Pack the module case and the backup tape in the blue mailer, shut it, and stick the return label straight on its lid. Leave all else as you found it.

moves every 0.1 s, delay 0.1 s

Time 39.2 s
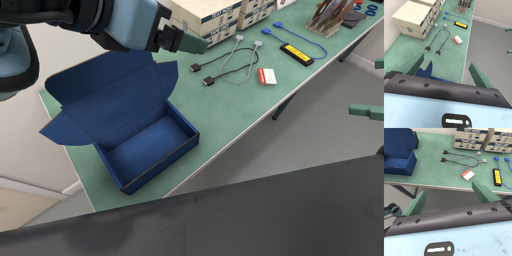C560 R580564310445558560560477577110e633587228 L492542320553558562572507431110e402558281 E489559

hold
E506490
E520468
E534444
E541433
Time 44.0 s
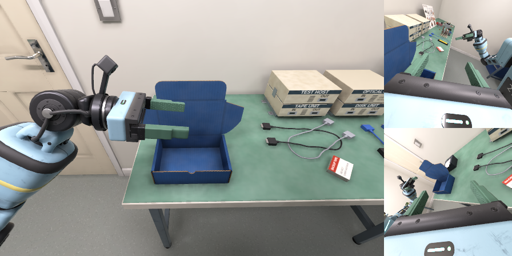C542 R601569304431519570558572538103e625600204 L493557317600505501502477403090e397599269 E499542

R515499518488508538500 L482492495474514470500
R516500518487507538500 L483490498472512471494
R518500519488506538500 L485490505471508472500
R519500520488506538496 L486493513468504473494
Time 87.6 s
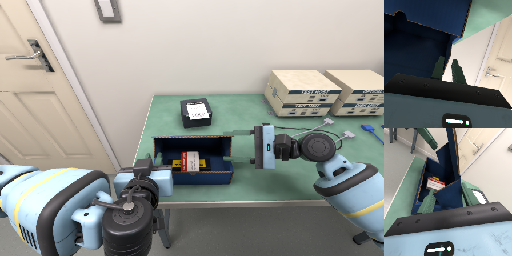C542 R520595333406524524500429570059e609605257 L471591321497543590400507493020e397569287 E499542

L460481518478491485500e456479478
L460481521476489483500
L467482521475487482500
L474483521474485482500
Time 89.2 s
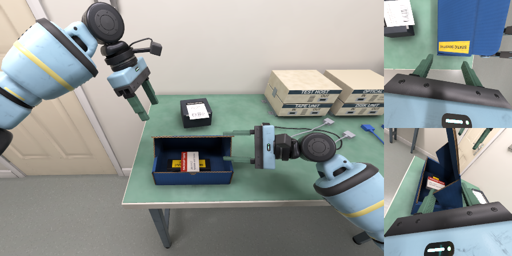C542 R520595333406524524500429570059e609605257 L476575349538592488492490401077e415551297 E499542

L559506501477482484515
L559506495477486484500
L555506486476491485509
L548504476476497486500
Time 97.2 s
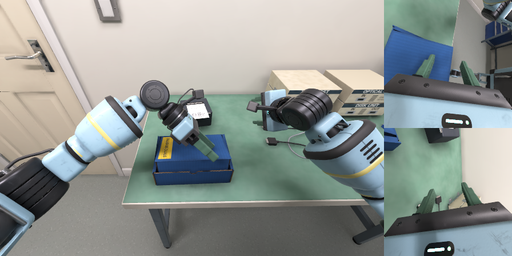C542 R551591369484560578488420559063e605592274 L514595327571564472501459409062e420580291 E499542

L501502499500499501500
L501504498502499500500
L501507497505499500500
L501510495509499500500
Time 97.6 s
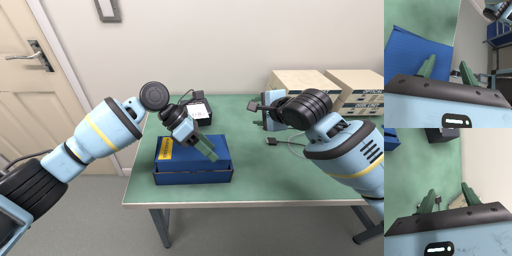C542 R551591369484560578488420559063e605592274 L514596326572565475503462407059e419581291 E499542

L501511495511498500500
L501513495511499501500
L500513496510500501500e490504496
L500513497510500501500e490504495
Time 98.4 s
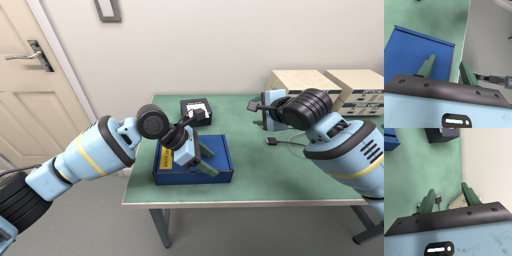C542 R551591369484560578488420559063e606592274 L515605324572570498505492400060e411585286 E499542

L500506499501500501500
hold
R496500500 L498497500
R490501501 L494485501498500500500
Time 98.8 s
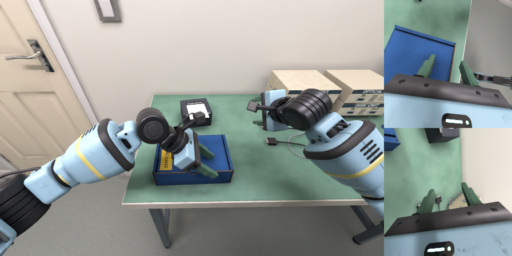C542 R550592369484560578488420559063e605592275 L514605323571571498505493400059e411586286 E499542

R480502501e488501508 L482477506499500500487
R467503502e480502512 L464481512501500500500
R457504502e471504515 L452488515503500500483
R453504503e467505516 L447491516503500500500
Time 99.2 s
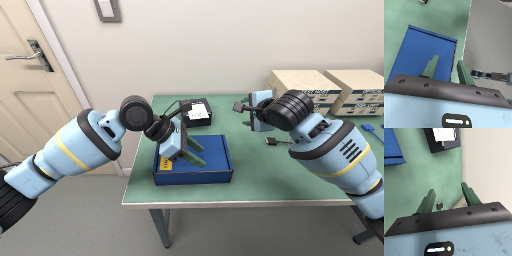C542 R535593370484560578488420559063e597593279 L498597329571570500505495400033e402582284 E499542

R453505503e465504515 L448491516503500500487
R453505502e464502513 L449490516504501500500
R453505502e464500512 L450490515504501500490
R455505502e465500510 L451492514504500501500
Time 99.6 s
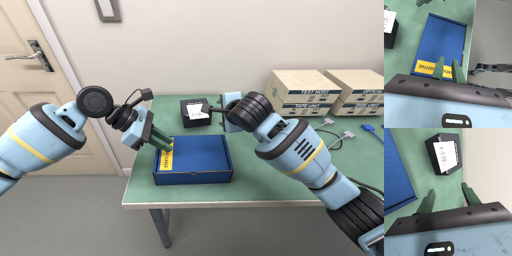C542 R517595371484561578488420559063e581594285 L478594335571570503504500400009e389578278 E499542

R463504502e471499508 L459493512
R475502501 L472495509502500500500
R487502501 L486497505
L495499502
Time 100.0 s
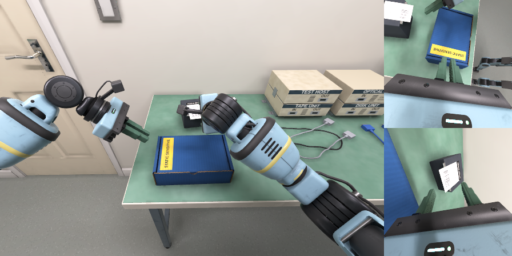C542 R505596372484561578488420559063e571593288 L465591339571570505505503400009e384576275 E499542

R500500500 L499500500500500500503
L501501500500500500503
L501500500500500500495
hold
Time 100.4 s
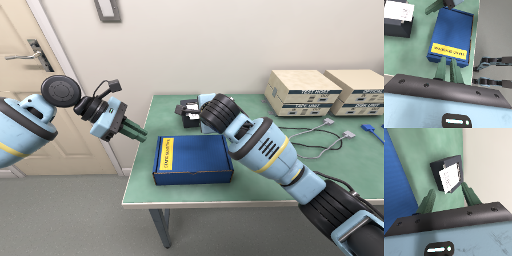C542 R505596371484560578488420559063e571593288 L465591339571570505505503400004e384576275 E499542

L500500500
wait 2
R500504506
R500508512
R499512519
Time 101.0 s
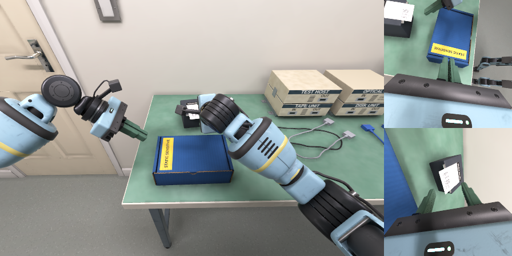C542 R505598374484561578488420559063e570593288 L465591339571570505505503400004e384576275 E499542

R498515522501501500500
R498515521
R498513517500500500500
R498509512e495495503
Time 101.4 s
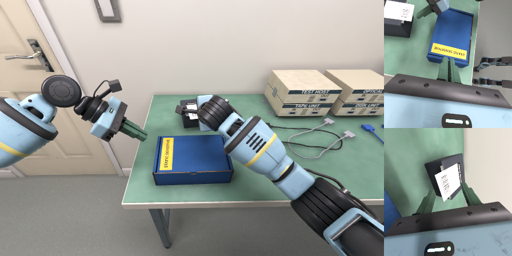C542 R504604383485560578489420559063e566592289 L465591339571570505505503400004e384576275 E499542

R498507508500500500478
R499502503
R500499499500500500464
R501498498
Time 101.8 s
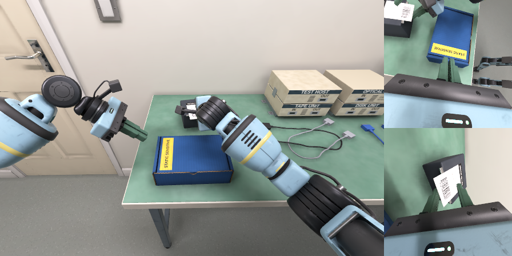C542 R503606384485561578489420560028e565592290 L465591339571570505505503400004e384576275 E499542

R501498500501500500472
hold
hold
hold
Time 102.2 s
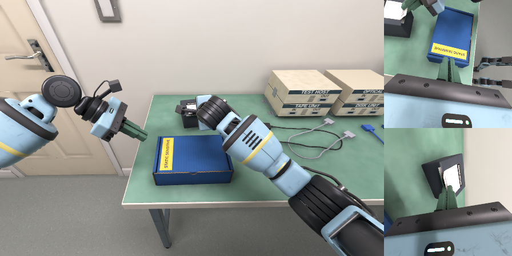C542 R503605385485559579489420558000e566592289 L465591339571570505505503400004e384576275 E499542

R500501498
R500497498
R500491498
R500479500
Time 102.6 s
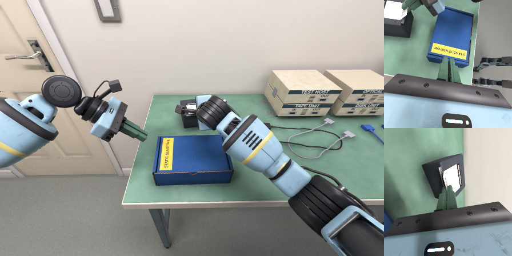C542 R503603384485560579489420559000e566591290 L465591339571570505505503400004e384576275 E499542

R500470500
R499463500e499482510
R498462497e500482510
R497471482502502500500e503495502
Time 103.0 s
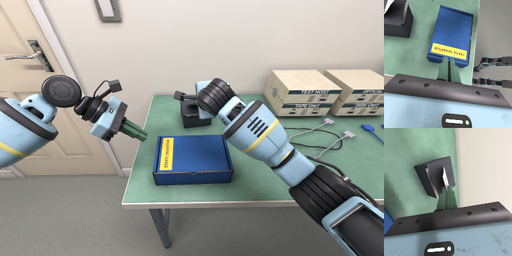C542 R503588384485560579489420559000e565584293 L465591339571570505505503400004e384576275 E499542

R495485464505503500500e507512493
R494495452507504500500e509522487
R494502445508505501500e508526484
R494504443509506501500e505526483
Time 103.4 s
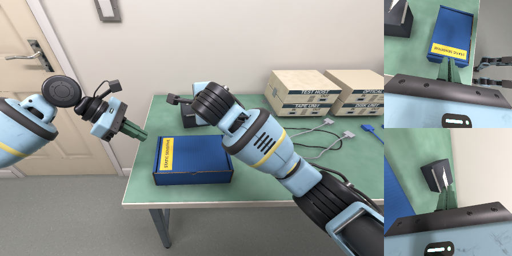C542 R501584365489552585492415551000e568592289 L465591339571570505505503400004e384576275 E499542

R494505442510505501500e502525483
R493505444510505501500e499523483
R493504448509504501500e492524481
R494503460506503501500e487525479
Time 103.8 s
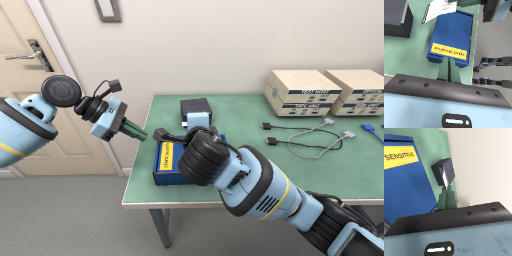C542 R498586338495538592498408538000e568602281 L465591339571570505505503400004e384576275 E499542

R497503475504502501500e487521481
R498502488502502500500e492512489
hold
hold
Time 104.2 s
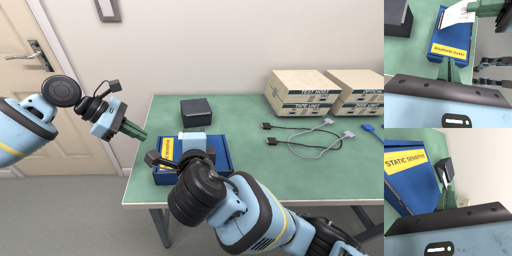C542 R498586334497536593499407536000e564608276 L465591339571570505505503400004e384576275 E499542

hold
R501505499e501505495 L507501501
R501510499e501510489 L515502503
R503516499e502515483 L523503506
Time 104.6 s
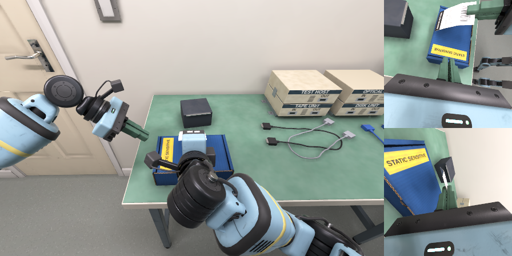C542 R498588334497536593499407536000e565610274 L468592339571570505504503400004e386576277 E499542

R503520497 L529503508
R502521495500499500500 L532504509
R501518493 L533504509
R501516493 L533504508
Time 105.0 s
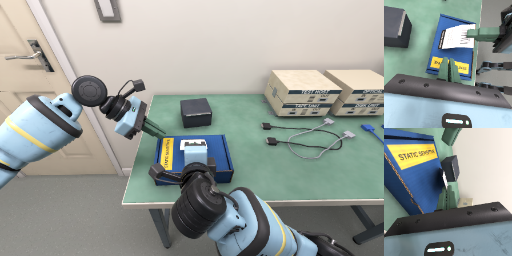C542 R499597332496536593499407536000e567615267 L481593343571570505504503400004e395577283 E499542

R501516493 L532504508
R500515493e506504493 L532504508
R500513495 L532504508
R500510497 L529505508
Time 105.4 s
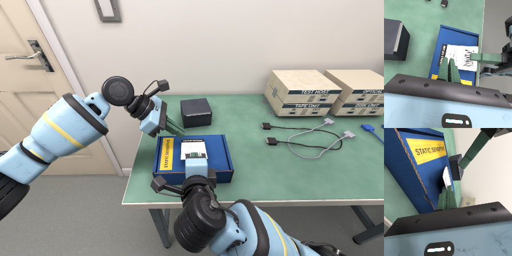C542 R499603329496536593499407536000e569617264 L496595346571570505504503400004e406577288 E499542

R500507498 L524507506
R500504499 L514511504500501500500
L505516502e503503500
L500518500e498505497
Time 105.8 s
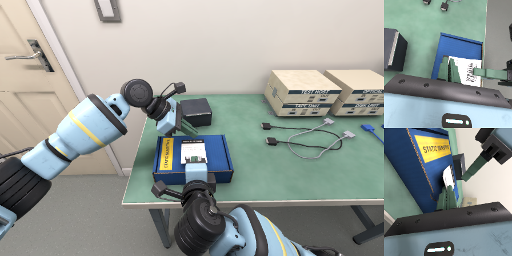C542 R499605328496536593499407536000e570618263 L502600348571570504503503400004e412578290 E499542

R500499500 L499517500
L500514500
L500511499
hold
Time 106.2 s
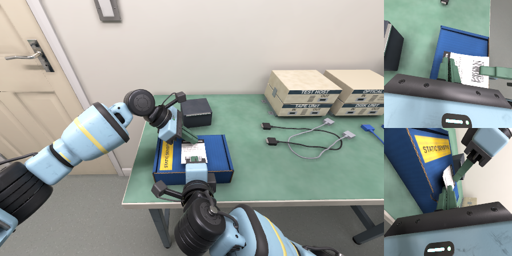C542 R499605328496536593499407536000e570618263 L502605348571570505504503400004e412581289 E499542

hold
L500497500500500501500
R500499500500500500510 L500492497
R500498500500500500508 L501492485
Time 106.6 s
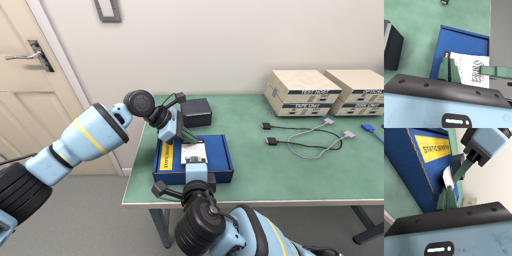C542 R499605328496536593499407536004e570618263 L502604348571571505504503400004e412580289 E499542

R500497500500500500506 L501499474
L500508480
R500497499500500500504 L500512493
R500497496 L500509499
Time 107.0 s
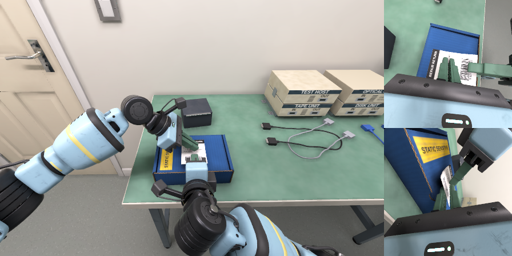C542 R499604328496536593499407536012e570618263 L503606340571570505504503400004e408583286 E499542

R500496491
R500497484e496507490
R502496480e494511483
R511493484
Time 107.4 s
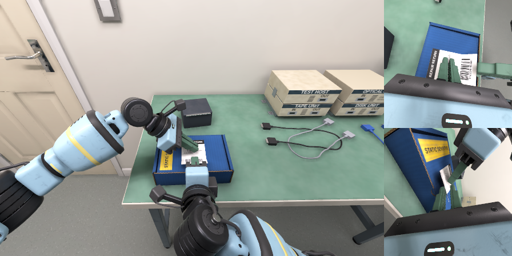C542 R500602321496536593499407536012e568621259 L503606340571570505504503400004e408584286 E499542

R522489494499499500507 L500503501
R532486505498497499500 L500498501
R539485511497496499509e536490505 L500491498
R542484514497496500500e541486506 L501487486
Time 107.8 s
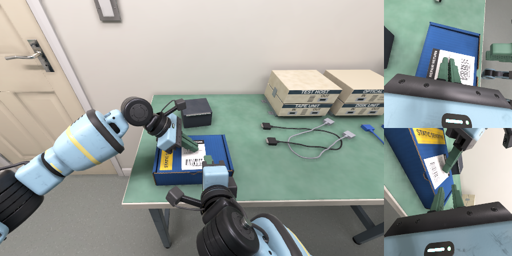C542 R513596322493539592497408538024e579619258 L503604340571571505504503400004e408583286 E499542

R543483514497497500505e541484504 L501490474
R542483513497497500500e540483502 L501500473
R542483513498496500505e541481499 L500507481
R543483514498496499500e541480497 L501513490
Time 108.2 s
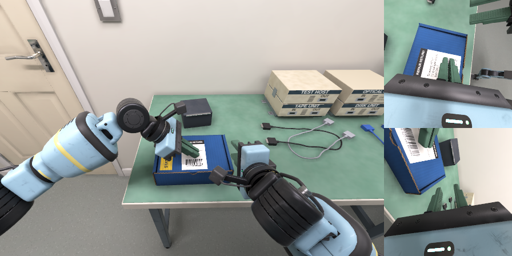C542 R531589328487542590494409542034e597612259 L503603330571571505504503400004e403584284 E499542

R543483514497496499504e539477495 L501513497
R542483514497497500500e539475492 L500508500
R540484513497497500500
R533487510498497500500
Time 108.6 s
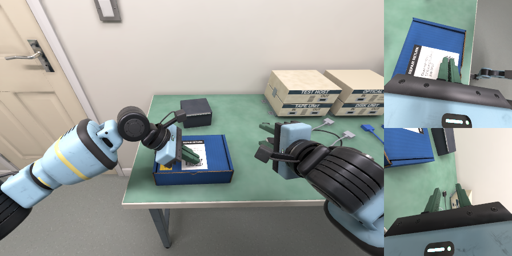C542 R549582335483546587491411545038e613601256 L503606329571570505504503400004e403586283 E499542

R523491507499498500500 L500504500
R512496504499499500500
R504499502499500500503
R500500501500500500500
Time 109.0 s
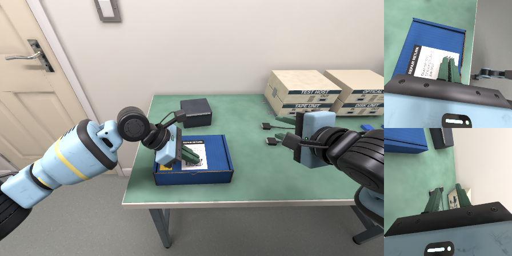C542 R555579336481547586490412546038e618598254 L503606329571570505504503400004e403586283 E499542

hold
R500501500
hold
hold
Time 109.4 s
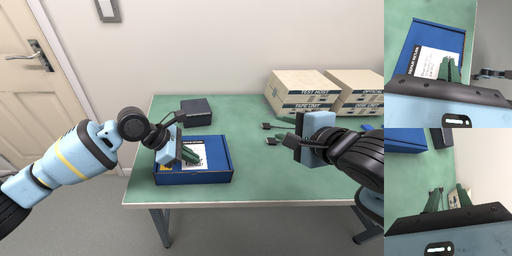C542 R555579336481547586490412546041e618598254 L503606329571570505504503400004e403586283 E499542

hold
L500498500
L498491500500500501507
L493480500500500500500
L484475500500500500517
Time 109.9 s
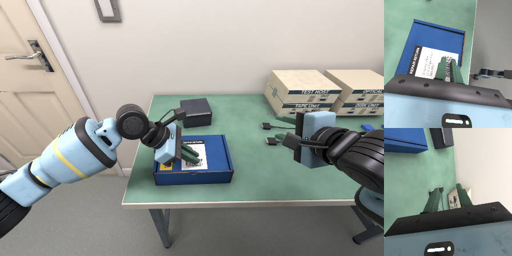C542 R555579336481547586490412546041e618598254 L501601329571571505504503400018e402584283 E499542

L471475500e479485496
L460477501500500500520e471485491
L455478500
L456478500499500500520
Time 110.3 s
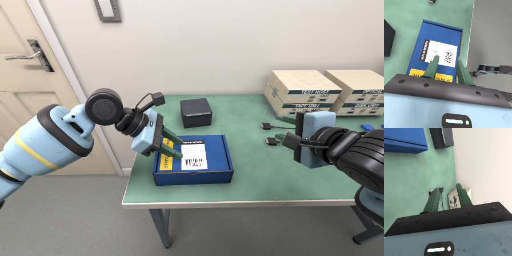C542 R555579336481547586490412546041e618598254 L484590329571571505504503400052e391578280 E499542

L456478500
L457480500500500500511
L466484500
L477489500
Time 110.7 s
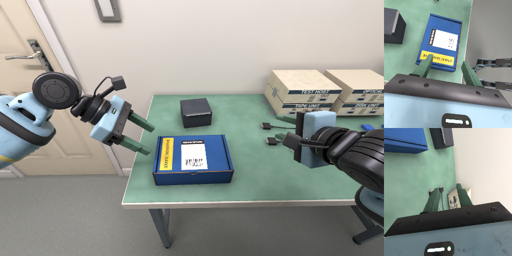C542 R555579336481547586490412546041e618598254 L467582329571571505504504400070e381573274 E499542

L488494501
hold
hold
hold
